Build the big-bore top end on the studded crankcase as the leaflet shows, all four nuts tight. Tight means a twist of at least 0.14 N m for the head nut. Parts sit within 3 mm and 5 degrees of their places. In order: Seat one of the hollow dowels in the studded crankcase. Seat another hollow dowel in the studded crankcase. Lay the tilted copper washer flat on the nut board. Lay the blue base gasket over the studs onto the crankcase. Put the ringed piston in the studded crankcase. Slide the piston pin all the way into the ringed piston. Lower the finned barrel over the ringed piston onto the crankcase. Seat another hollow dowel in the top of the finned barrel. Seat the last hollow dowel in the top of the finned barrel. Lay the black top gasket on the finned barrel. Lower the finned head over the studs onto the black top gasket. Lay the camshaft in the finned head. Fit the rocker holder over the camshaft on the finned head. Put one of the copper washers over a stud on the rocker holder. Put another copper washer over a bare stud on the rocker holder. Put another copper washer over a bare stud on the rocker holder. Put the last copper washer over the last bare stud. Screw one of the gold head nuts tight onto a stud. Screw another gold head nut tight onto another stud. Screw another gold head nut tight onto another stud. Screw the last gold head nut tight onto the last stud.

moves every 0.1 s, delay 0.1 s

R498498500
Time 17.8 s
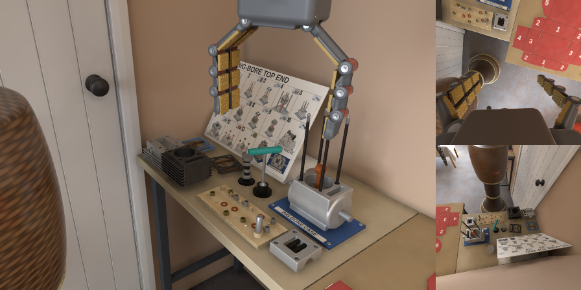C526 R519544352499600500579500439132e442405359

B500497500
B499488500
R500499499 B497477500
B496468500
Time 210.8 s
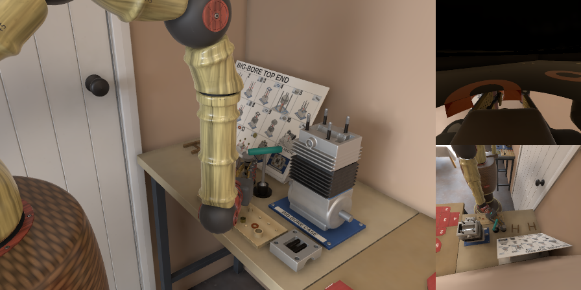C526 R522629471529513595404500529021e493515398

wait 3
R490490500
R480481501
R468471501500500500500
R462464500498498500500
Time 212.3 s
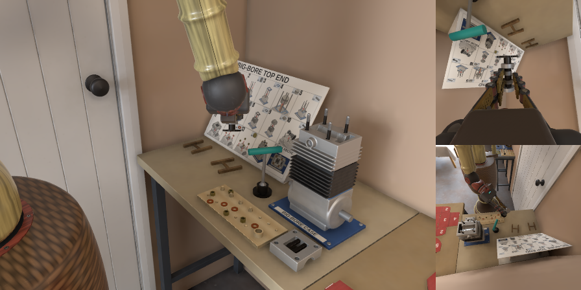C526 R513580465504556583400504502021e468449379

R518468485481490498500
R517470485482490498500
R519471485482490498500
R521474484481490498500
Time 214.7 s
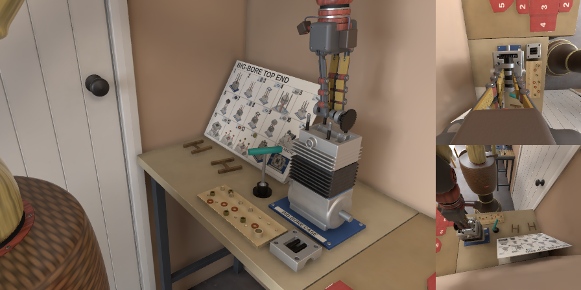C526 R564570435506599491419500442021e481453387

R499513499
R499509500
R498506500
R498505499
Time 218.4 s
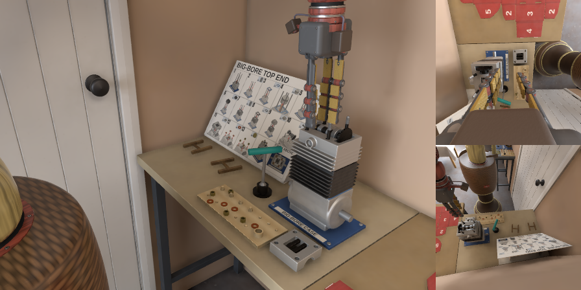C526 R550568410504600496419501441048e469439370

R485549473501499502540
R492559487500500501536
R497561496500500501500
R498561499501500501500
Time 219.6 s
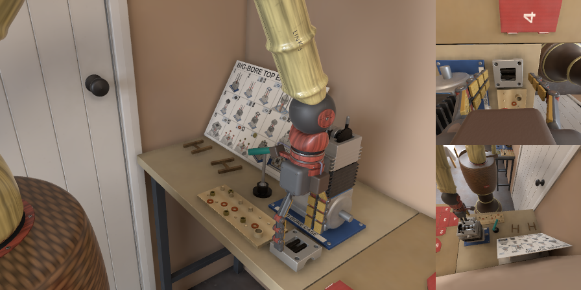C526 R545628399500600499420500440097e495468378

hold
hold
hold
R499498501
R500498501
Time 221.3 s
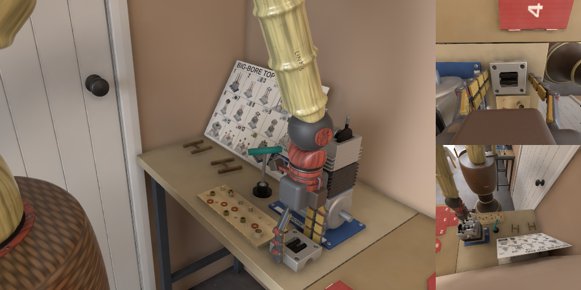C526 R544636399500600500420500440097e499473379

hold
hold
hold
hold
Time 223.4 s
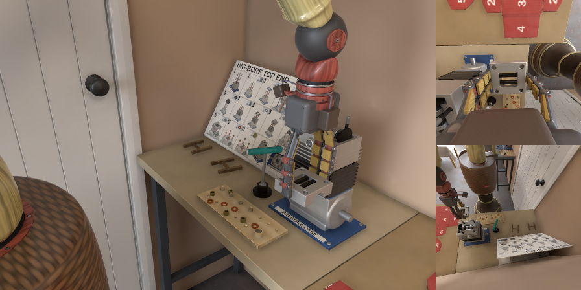C526 R544592399500600500420501440079e477446370

R509439517
R516447531
R524465545499501500500
R528482554
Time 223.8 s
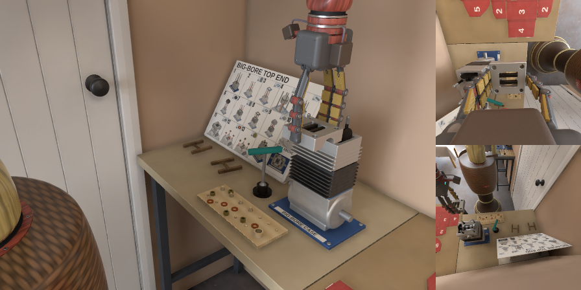C526 R548566406500600500419500441079e469439368

R528494554
R525497548
R517502533
R509505519
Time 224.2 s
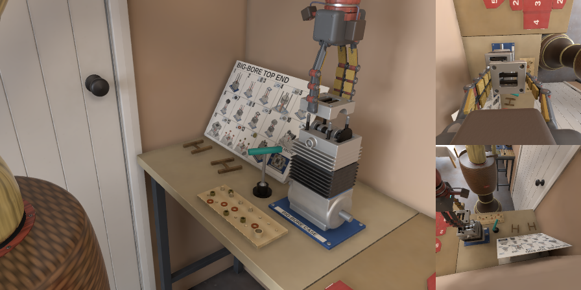C526 R561563429499600498419498442079e479449380

R502503507
R500499501
hold
hold
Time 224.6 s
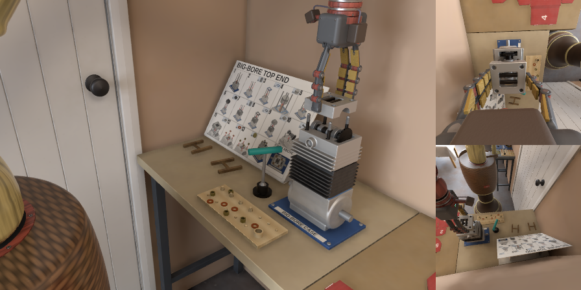C526 R564565435500600500419500442079e481452383

R498500501
R498503502
R498503501
R498500500
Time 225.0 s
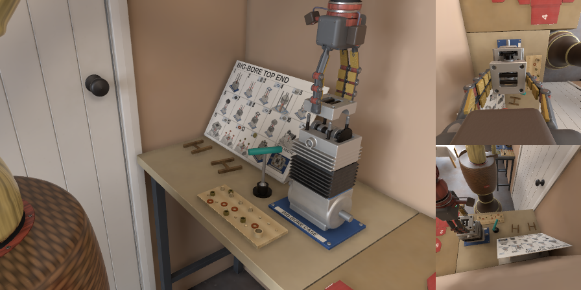C526 R564567435500600500419500442079e482453384

R498501499
R498503499
R499502499
R499502500
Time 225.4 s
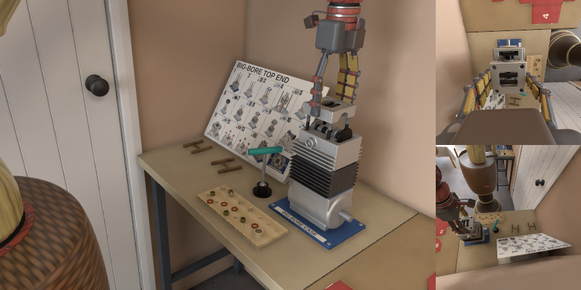C526 R564568435500600500419500442079e482454384

hold
hold
R498503500501500499500
R498510500
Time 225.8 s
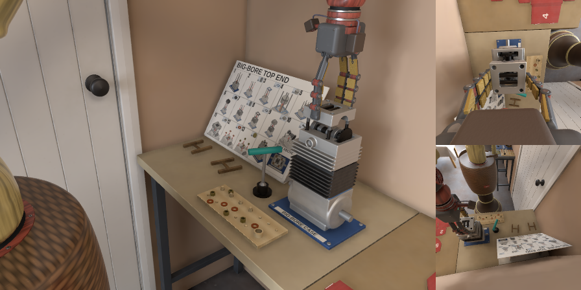C526 R564570435499600499418499442079e483454385

R498513500
R498511501
R498515501
R498518501
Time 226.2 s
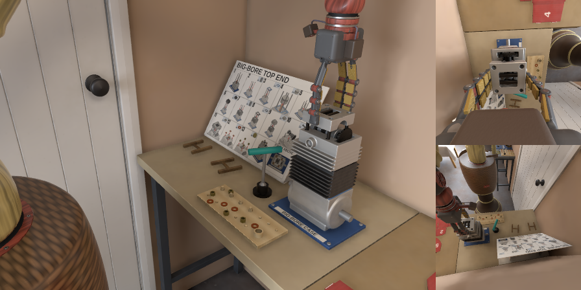C526 R564572435500600500418500442079e484456385

R498519501
hold
hold
hold
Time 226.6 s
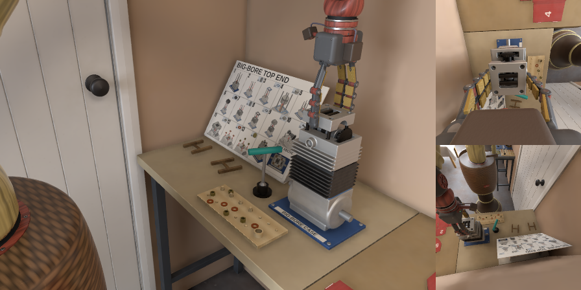C526 R564574435501600500418501442080e485457386

R498505500
R498498500
R498497500
hold
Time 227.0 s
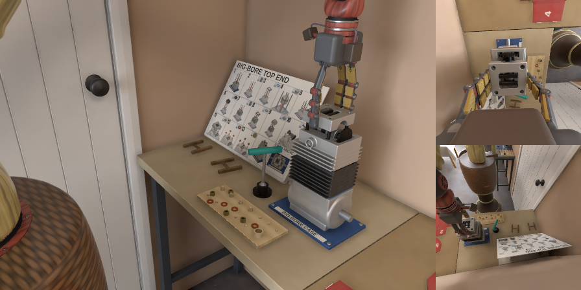C526 R564574435500600500418500442079e484456386

R499497499
hold
R500497499
R500497500
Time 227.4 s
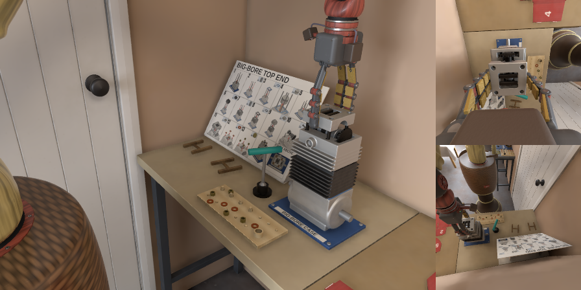C526 R564574435500600500418500442079e484456385

R499497501
R498497502
hold
R497497501
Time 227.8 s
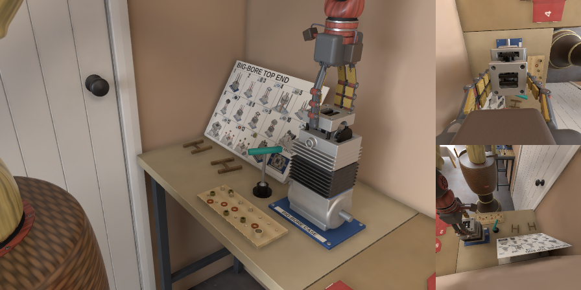C526 R564574435500600500418500442079e484456385

R497497500
R497497499
R498497498
R499496498
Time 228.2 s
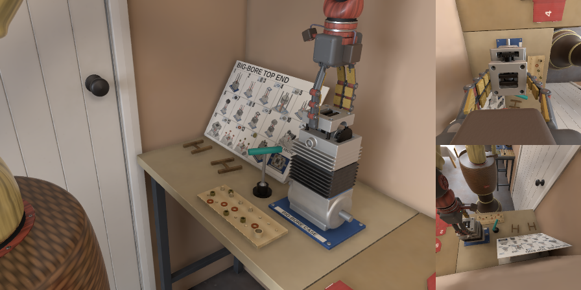C526 R563575435500600500419500442079e484455385

R500496499
R501497501
hold
R499497502
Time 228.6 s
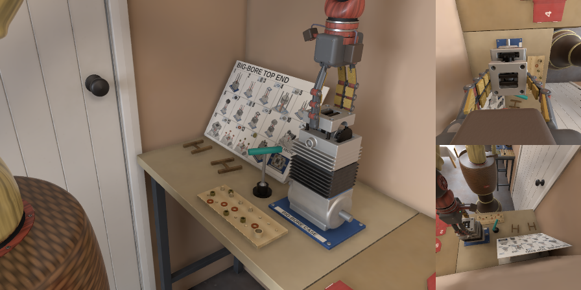C526 R564575435500600500418500442079e484456385

R498497502
hold
R497497501
R497497500
hold
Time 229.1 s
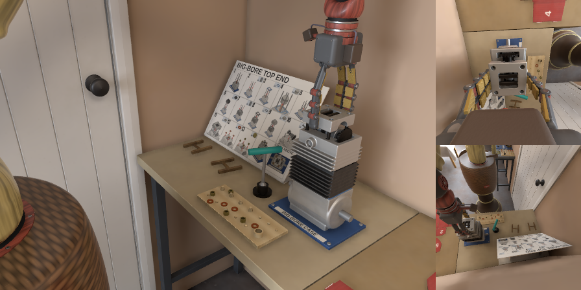C526 R564575435500600500418500442079e484456385

R498497499
R499498499
R499499500
R499503500
R499507500
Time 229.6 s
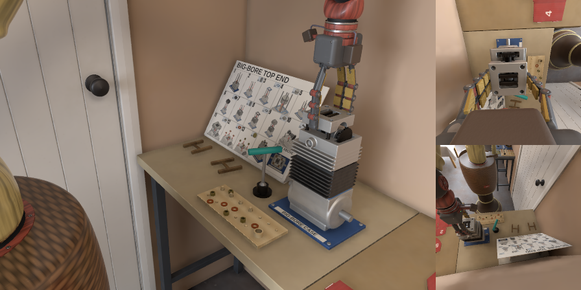C526 R564575435500600500419500442079e484456385

R498505500
R498500500
hold
hold
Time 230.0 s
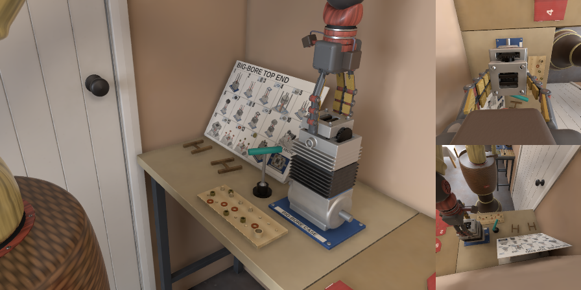C526 R564578435500600500418500442079e485457386

hold
hold
hold
hold
R498498500500500500513
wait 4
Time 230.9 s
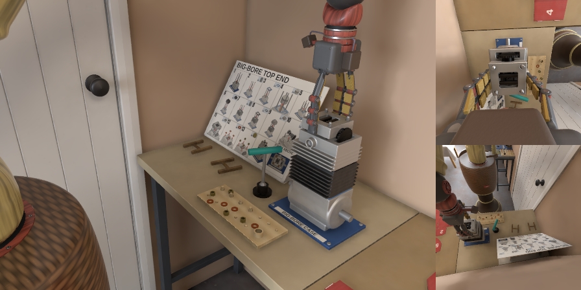C526 R564578435500600500418500442082e485457386

hold
hold
hold
hold
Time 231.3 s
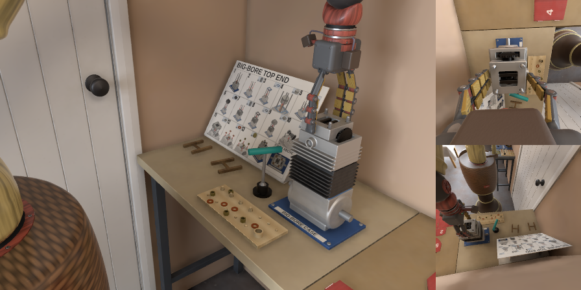C526 R563578435500600500418500442092e485457386

R498485499
R496473500500498500460
R486464501500490500460
R471465503499479501460
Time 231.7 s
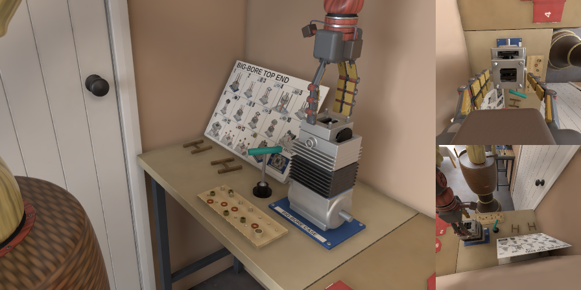C526 R563571435500600500420500440092e483455385

R452476506499466501500
R439491509498457501460
R433499509497453501460
R433500509497451501466
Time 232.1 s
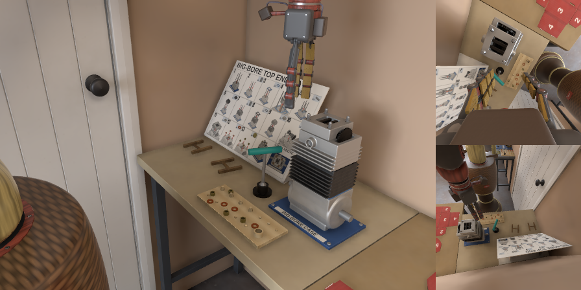C526 R541563438500600498463498407066e470444383

R433500509497451501500
R433501508497452500500
R435509508498452500500
R440521508498451500500
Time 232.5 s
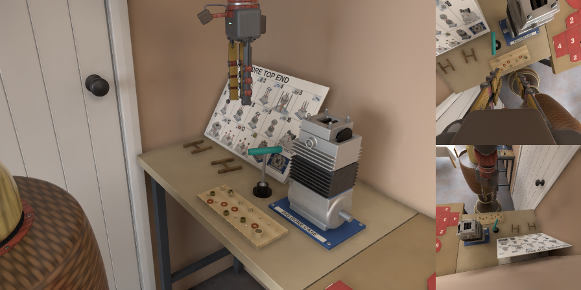C526 R512564442504600495535494406037e453436382

R455539506498451500500
R470554504498451499500
R486563501499452499500
R495566499499452499500
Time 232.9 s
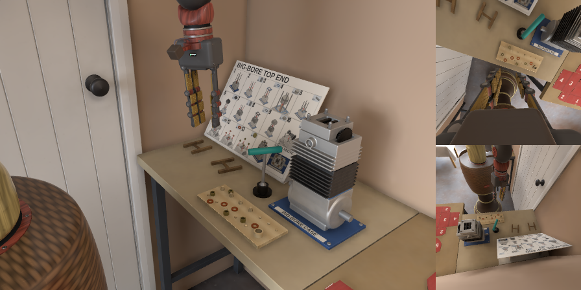C526 R495583445509600496589490455037e446437386

R500566499500452498500
R500565499501452498500
R500561498501454498500
R501556498502459498500
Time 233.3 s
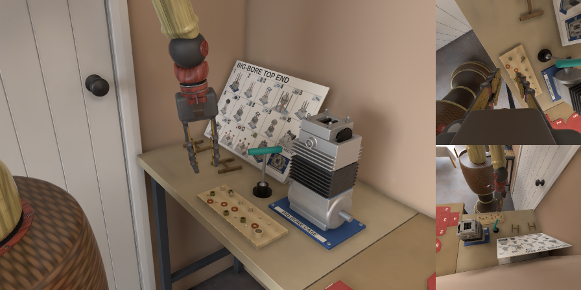C526 R494615445511599503594488533037e457454402

R501545499502472498500
R501532499502486499500
R500515499501494499500
R500504498
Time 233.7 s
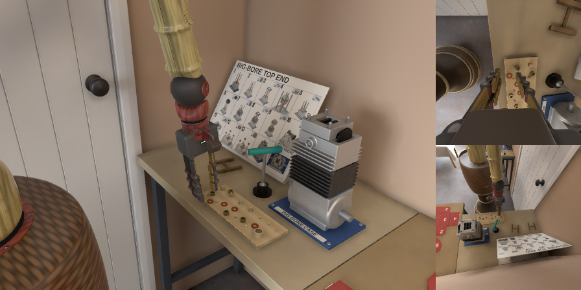C526 R494630445511599508581487558037e463463408

hold
hold
hold
hold
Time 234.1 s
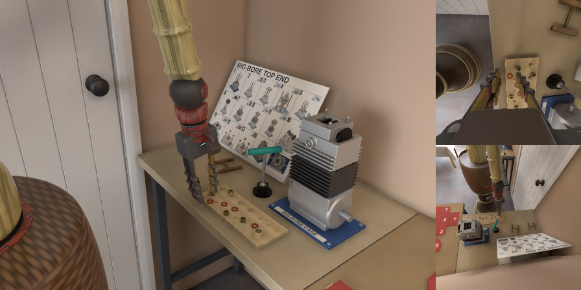C526 R494630445512599508580486558037e463464408

R501499499
R502499498
R502499498
hold
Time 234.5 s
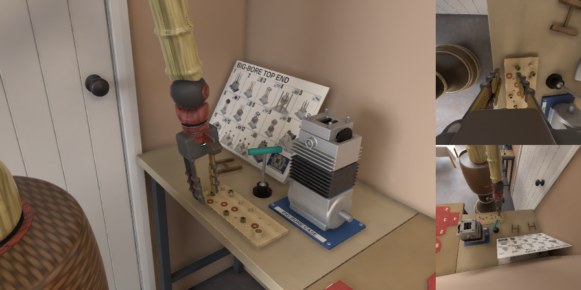C526 R495630445512599508580486558037e464464408

hold
R500505498
R500511497500501500500
R500512497
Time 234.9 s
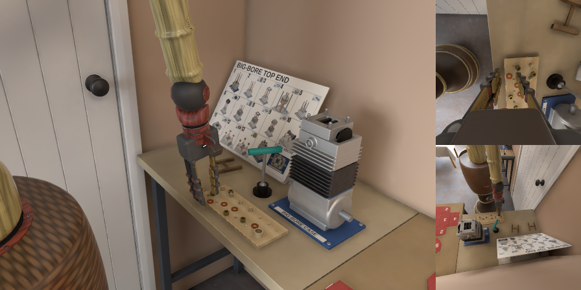C526 R495633445512599508580486558037e465466409

R500508498
hold
R499500498
hold
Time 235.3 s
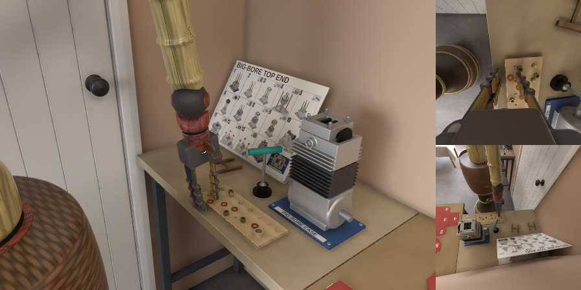C526 R495635444512599508581486557037e465468409

R500500498500500501477
hold
hold
hold
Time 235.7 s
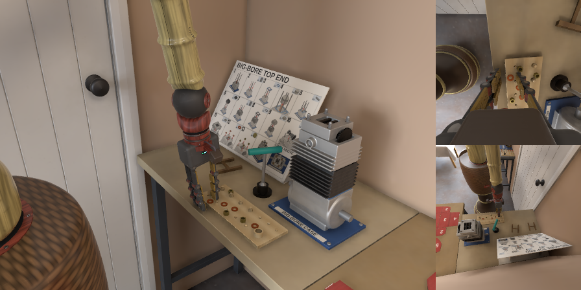C526 R495635445511599508581486557037e466468410

R499500498
hold
hold
hold
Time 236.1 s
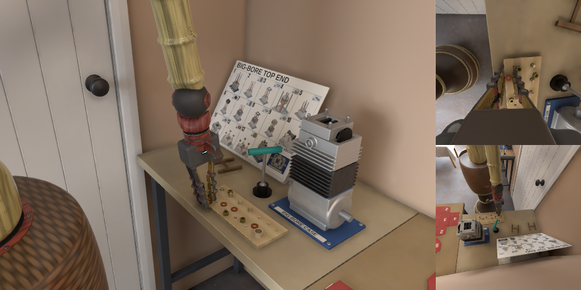C526 R495635444511599508581486557017e466468410

hold
hold
hold
R499500499
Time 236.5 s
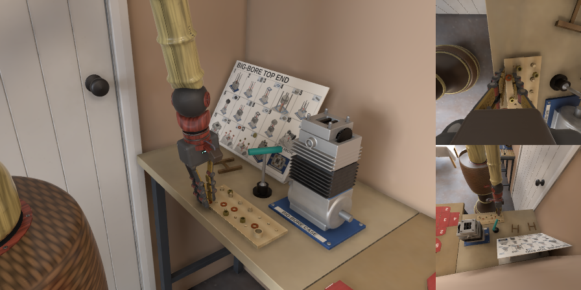C526 R495635444511599508581486557015e466467410

R499498499
R499498499500500500500
R500498499500500500508
hold
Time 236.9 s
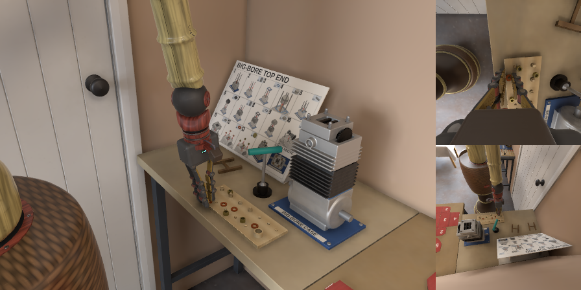C526 R495634445511599508581486557014e465467409

hold
hold
hold
hold
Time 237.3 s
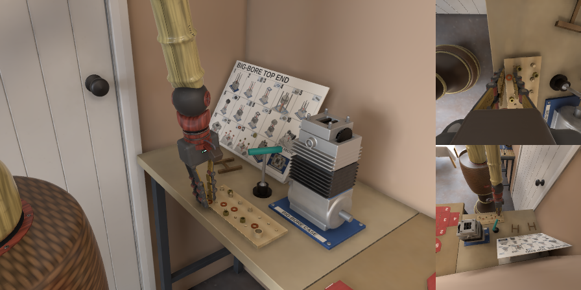C526 R495634444511599508581486557022e465467409

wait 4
R499499498
hold
hold
hold
R501498499500495500500
